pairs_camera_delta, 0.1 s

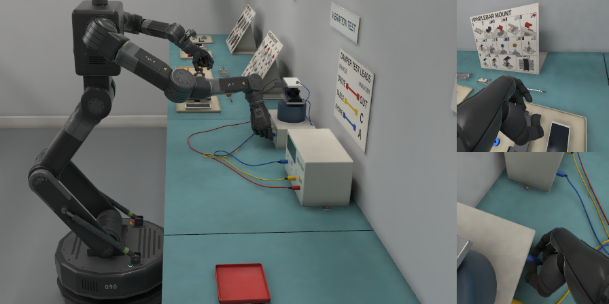R 168 -60 2271, 33 70 64, 3 67 -74, 1, tips 17 35 105, 18 57 108, 7 45 63, -10 43 56, -22 42 51. L -106 -370 2686, 23 97 9, -73 24 -64, 14, tips 17 -26 106, 17 -68 108, 6 -43 74, -10 -40 66, -21 -39 59. Base. Camera 823, 2 -93 -37

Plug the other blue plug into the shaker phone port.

R: position x=+7 y=-4 z=+2 rotation rx=+0.1 ry=-0.2 rz=-0.4 grip=-1 thumb thumb_x=+3 thumb_y=+16 thumb_z=-9 index index_x=+4 index_y=-17 index_z=-11 middle middle_x=+0 middle_y=+0 middle_z=+0 ring ring_x=+0 ring_y=+0 ring_z=+0 little little_x=+0 little_y=+0 little_z=+0 | L: position x=+0 y=+0 z=+0 grip=+1 thumb thumb_x=+0 thumb_y=+0 thumb_z=+0 index index_x=+0 index_y=+0 index_z=+0 middle middle_x=+0 middle_y=+0 middle_z=-1 ring ring_x=+0 ring_y=+0 ring_z=+0 little little_x=+0 little_y=+0 little_z=+0 | base forward=+0 left=+0 turn_left=+0.0
